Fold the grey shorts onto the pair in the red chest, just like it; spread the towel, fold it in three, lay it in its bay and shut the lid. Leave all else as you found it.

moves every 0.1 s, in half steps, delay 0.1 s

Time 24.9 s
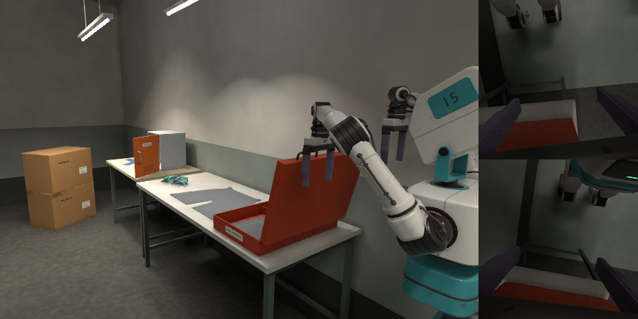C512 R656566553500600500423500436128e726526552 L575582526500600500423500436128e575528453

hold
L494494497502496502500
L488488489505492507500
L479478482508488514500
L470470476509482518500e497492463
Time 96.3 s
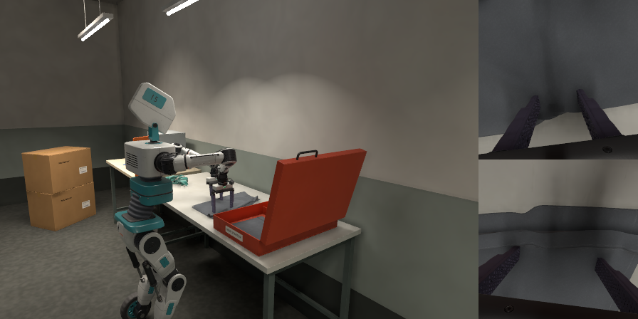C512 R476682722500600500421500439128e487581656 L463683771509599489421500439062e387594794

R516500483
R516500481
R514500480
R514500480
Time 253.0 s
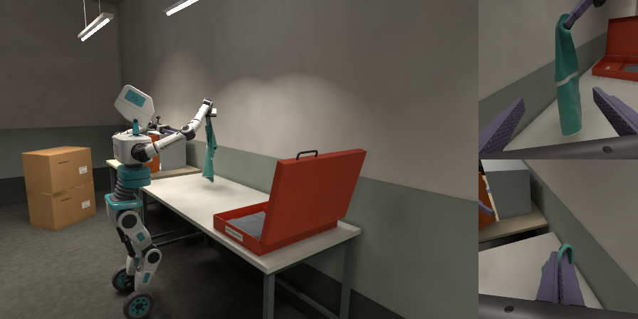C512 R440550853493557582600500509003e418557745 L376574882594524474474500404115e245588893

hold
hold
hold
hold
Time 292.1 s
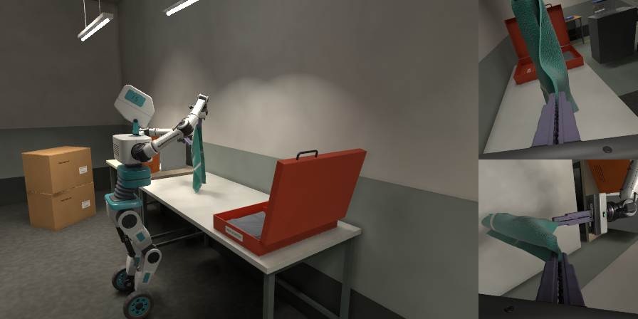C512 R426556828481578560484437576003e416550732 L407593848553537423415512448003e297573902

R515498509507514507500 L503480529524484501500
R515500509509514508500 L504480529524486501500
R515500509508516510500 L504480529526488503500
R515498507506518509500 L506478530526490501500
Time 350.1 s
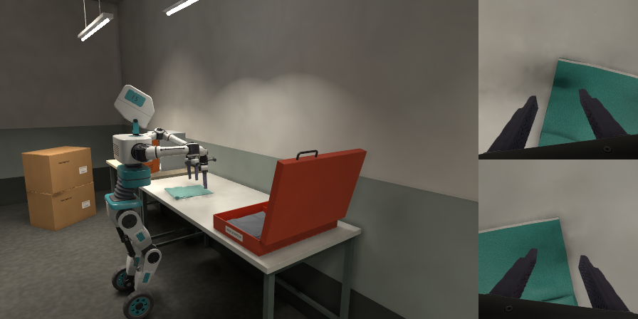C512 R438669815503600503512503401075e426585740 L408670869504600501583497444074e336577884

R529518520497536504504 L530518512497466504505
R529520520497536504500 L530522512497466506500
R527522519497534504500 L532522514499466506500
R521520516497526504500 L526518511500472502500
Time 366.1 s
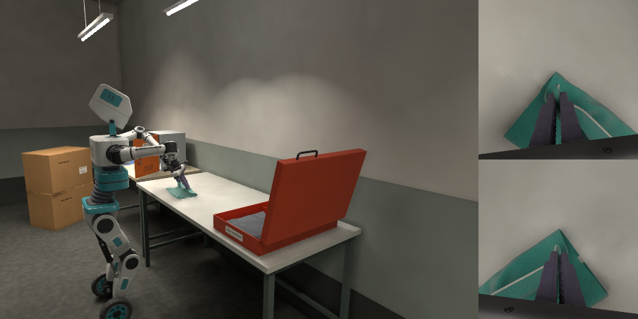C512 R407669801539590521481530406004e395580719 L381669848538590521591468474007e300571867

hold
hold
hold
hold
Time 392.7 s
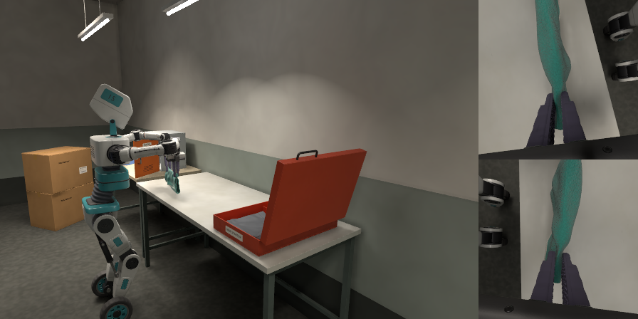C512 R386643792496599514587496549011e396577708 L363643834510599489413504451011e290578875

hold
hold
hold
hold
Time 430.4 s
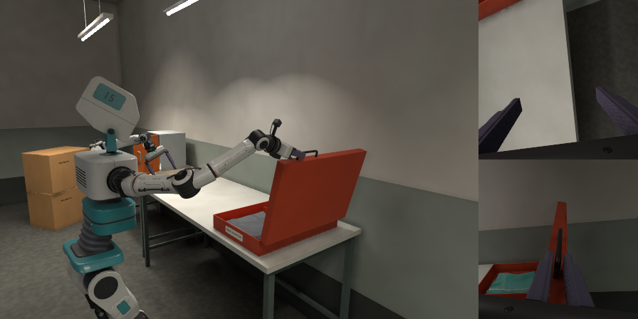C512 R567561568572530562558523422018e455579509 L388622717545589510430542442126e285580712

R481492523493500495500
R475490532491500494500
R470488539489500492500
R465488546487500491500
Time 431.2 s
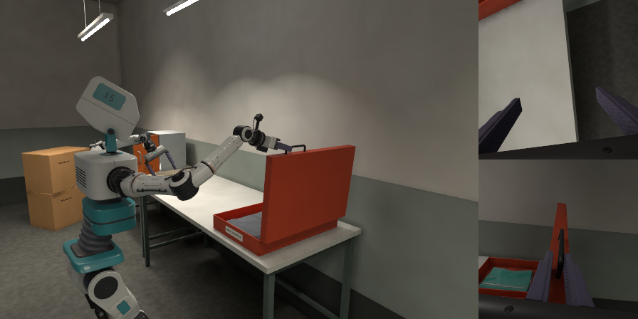C512 R554557585576530557559502420018e454579507 L388622716545589510430542442126e285580712

R456500561486498489500
R456502561486498489500
R458506559484500489500e506488513
R458508559484500489500
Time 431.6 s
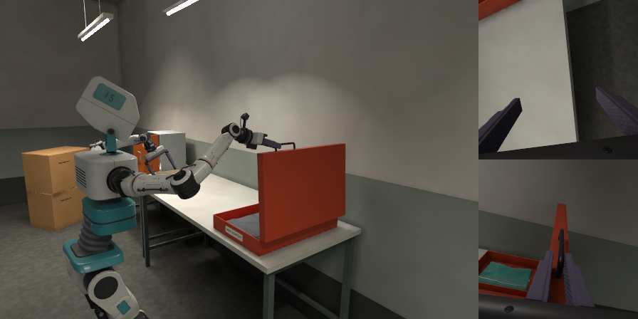C512 R544557598579529554559487420018e456577509 L388622716545589510430542442126e285580712

R458510559484498489500
R458514559484498489500
R458516557486498489500
R458520557486498489500
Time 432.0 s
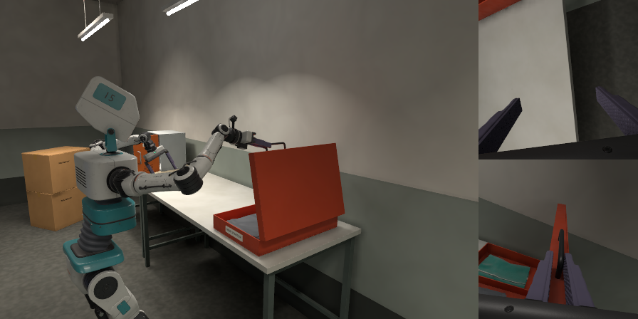C512 R534559611582528550557472423018e458575515 L388622717545589510430542442126e285580712

R458522557484498489500
R458524557484498489500e510486531
R459526555486496489500
R461528554486496489500
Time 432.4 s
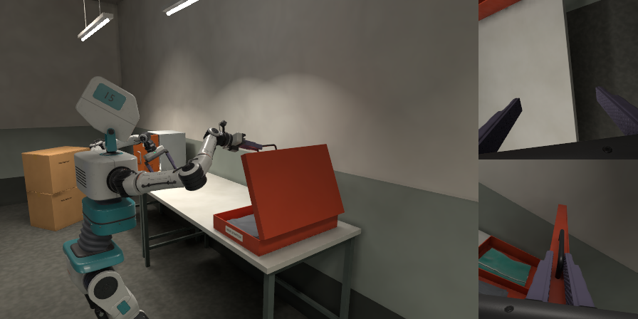C512 R525564624584526548555458428018e461573522 L388622717545589510430542442126e285580712

R461534552483496491500
R461534552483496491500
R461538552483496491500
R464540550483498491500
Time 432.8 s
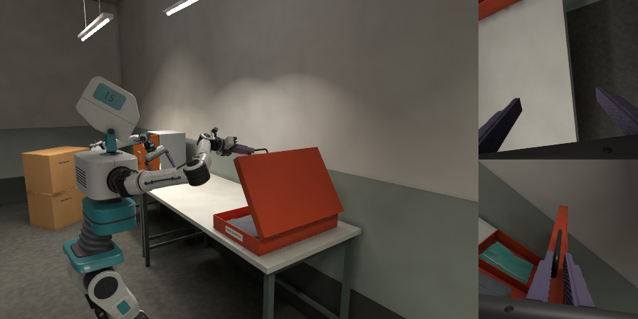C512 R516572636584525548553445436018e463572532 L388622717545589510430542442126e285580712

R464542548484498489500e507492548
R467544546486496489500
R467544545485496491500
R467548545483498491500
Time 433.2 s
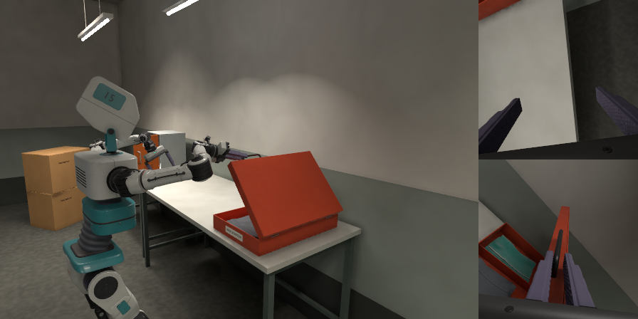C512 R508581646585524547549433444018e465572543 L388622717545589510430542442126e285580712

R469550543483498491500
R470552541483496491500
R472554537483496491500
R473556535483498491500
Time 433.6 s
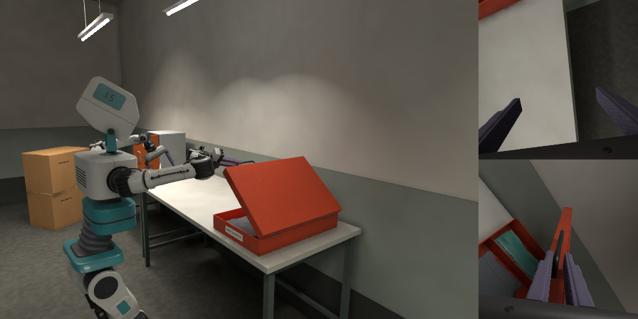C512 R501593656586523546545423454018e465574555 L388622717545589510430542442126e285580712

R473558535483498491500e493506556
R475558534483498491500e492508553
R475558532483498491500e492516549 L500500500
R476564530483496493500e488506551
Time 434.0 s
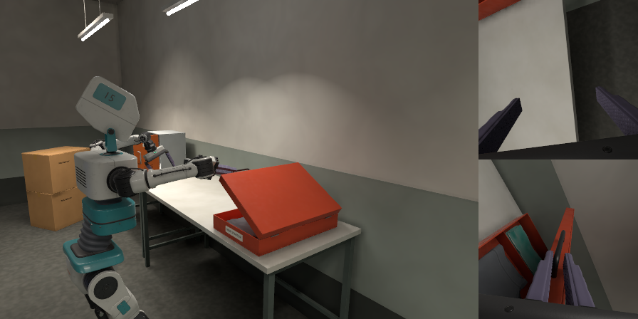C512 R495606664587523544539415465018e463577567 L388622717545589510430542442126e285580712

R478564528483496493500e481488555
R481564525483498491500e476490561
R481564523483498491500e480508553
R484564521485498493500e483524546
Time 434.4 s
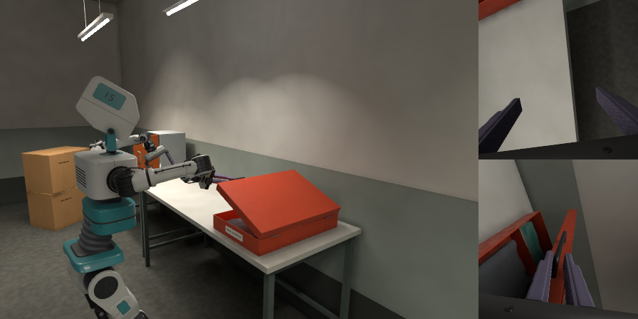C512 R491621670588522542533408478018e459577580 L388622717545589510430542442126e285580712

R486562518485498493500
R487558514485498493500
R489556512487498493500
R490552510487500493500
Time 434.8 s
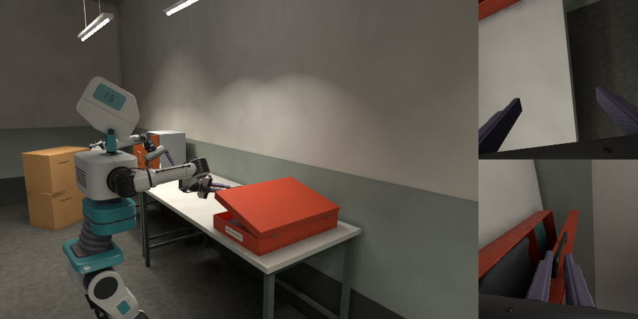C512 R488635674589521541528405489018e456584588 L388622717545589510430542442126e285580712

R492548509487500493500
R493542507489498496500
R495538505493498497500
R495532503493498497500
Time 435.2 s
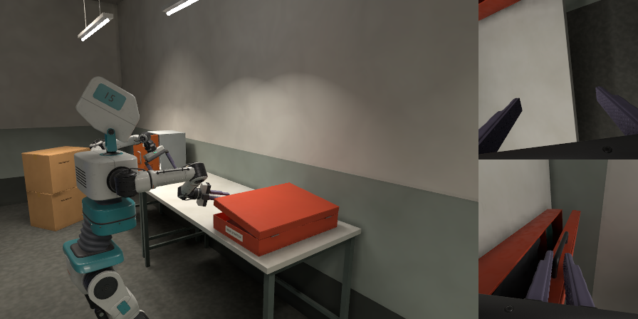C512 R486645676589521540524403498018e452590593 L388622717545589510430542442126e285580712

R497526504493500497500
R498520502
R498516502496500499500
hold
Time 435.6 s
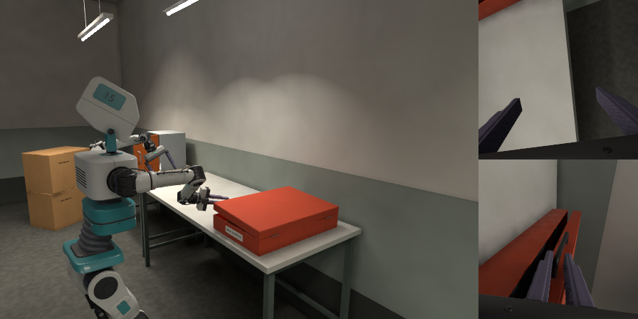C512 R486651676590521539522402502018e451593595 L388622717545589510430542442126e285580712

hold
hold
R500504500
R500512502498500498500
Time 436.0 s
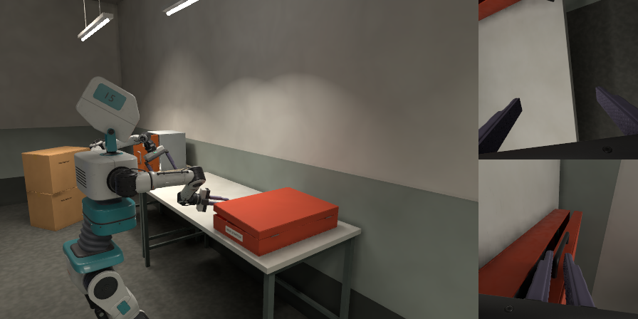C512 R486652677590521539522402503018e451594595 L388622717545589510430542442126e285580712

R500516502496500497500
R500514502496498497500
R500512500496498499500e495498507
R500512500496500499504
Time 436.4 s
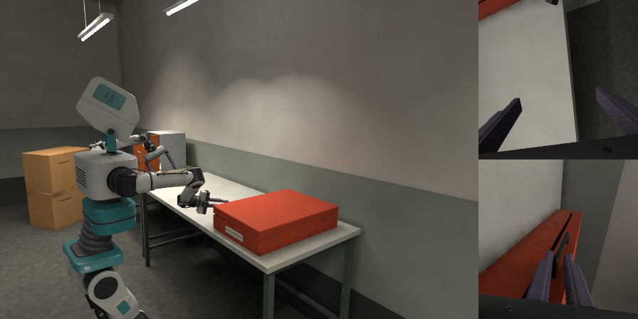C512 R486656677590521539520402506018e449595597 L388622717545589510430542442126e285580712

R500510500
R500510500498500500513
R500504500
R498504500498500500517
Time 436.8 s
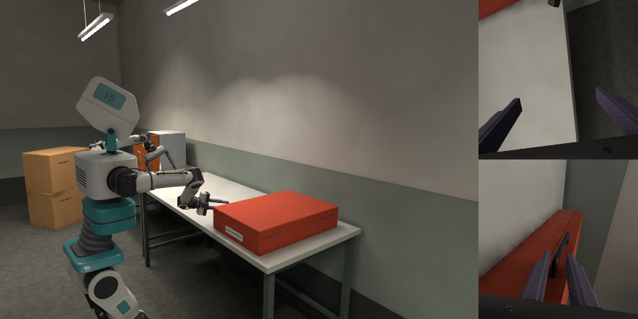C512 R486657677590521538520402507031e449596598 L388622717545589510430542442126e285580712

hold
hold
hold
R487500495
R471498490500500500503
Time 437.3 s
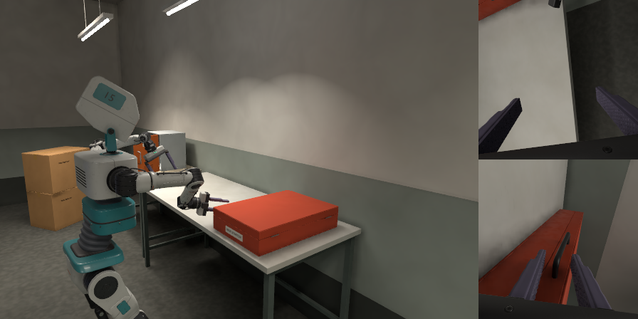C512 R485658677590521538519402508043e448596598 L388622717545589510430542442126e285580712

R460494486
R454492483500500500503
R455488481e491484513
R459484480502498500507e491470513
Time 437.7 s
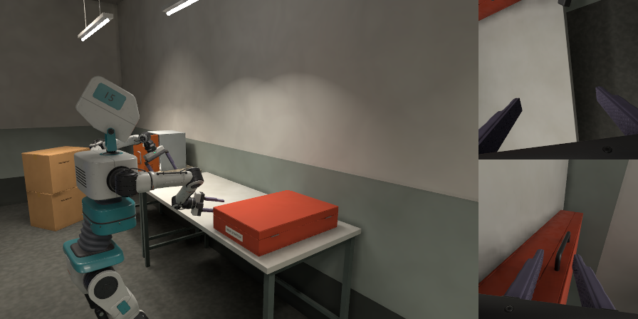C512 R476656673590521538520402508049e447594599 L388622717545589510430542442126e285580712

R465480481503488507500e510460492
R469472482504478513508
R469462482505472515500
R469450484505472515507e531426443
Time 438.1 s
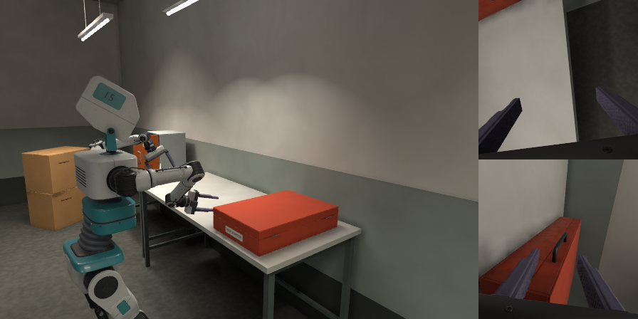C512 R468651669583526549525404508064e453583593 L388622717545589510430542442126e285580712

R470442486505472515500e517404446
R470440484503472517509e502392445
R471446480501474516500e502406435
R472452474499480518511e509432420
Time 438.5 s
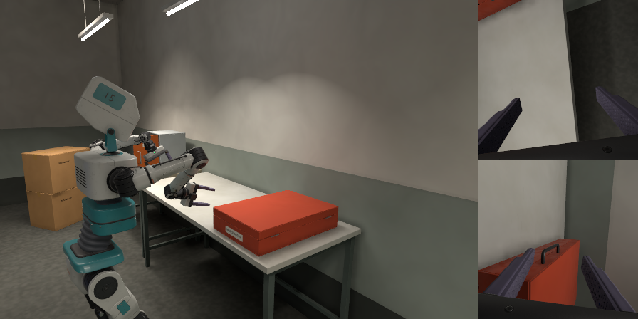C512 R461638665566533567535407512080e455562579 L388622717545589510430542442126e285580712

R478456465490488518500e516454405
R484456456484492517510e516468397
R492458446482494517500e514480387
R500460437480496519511e509492380
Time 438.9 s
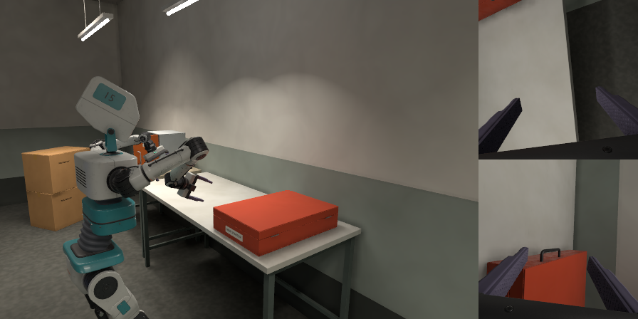C512 R456628656554547569546414523101e458554556 L388622717545589510430542442126e285580712

R506460428480496519500e496492375
R509460420482496519511e486502373
R513462413482498519500e480514372
R517464412482498517505
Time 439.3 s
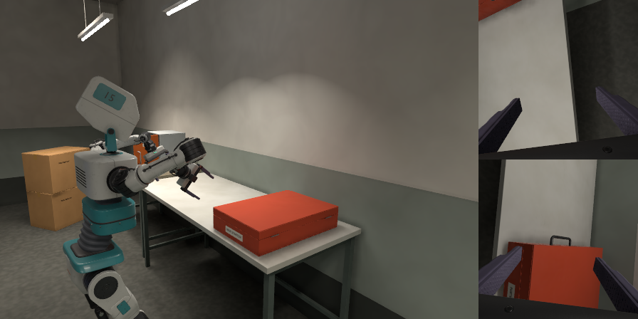C512 R457619640544564563556426536123e456555527 L388622717545589510430542442126e285580712

R516470428485496513500
R512480447488498510500
R508492471491500506500
hold
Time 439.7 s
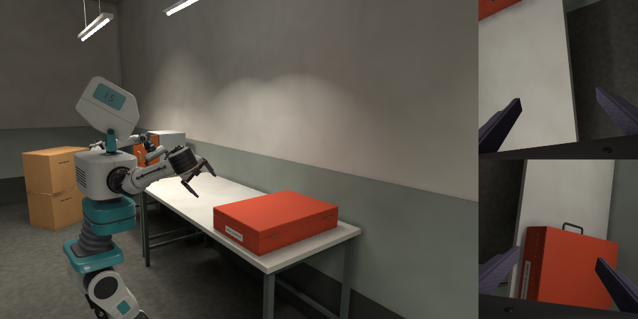C512 R460613625536573558562435544128e452559513 L388622716545589510430542442126e285580712

hold
hold
hold
hold
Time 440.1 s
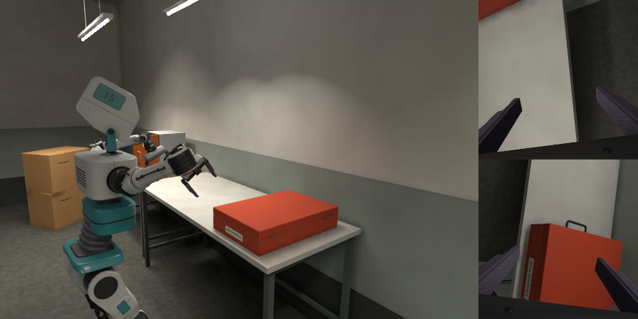C512 R460613625535574557562436545128e452559513 L388622717545589510430542442126e285580712

hold
hold
hold
hold
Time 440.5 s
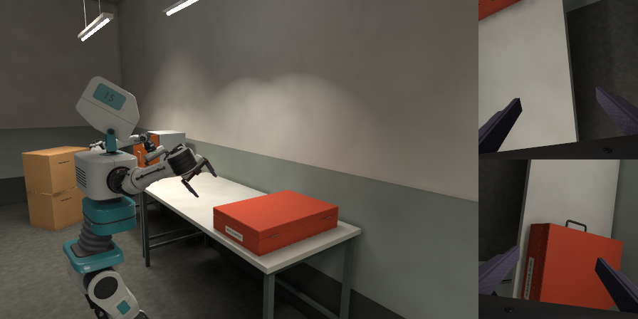C512 R460613625536574557562436545128e452559513 L388622717545589510430542442126e285580712

hold
hold
hold
hold
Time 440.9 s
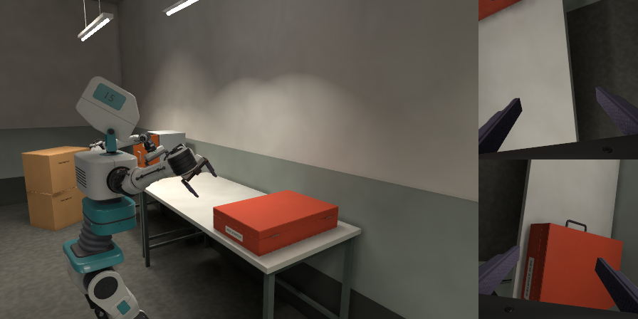C512 R460613625536574556562436545128e452559513 L388622717545589510430542442126e285580712

done
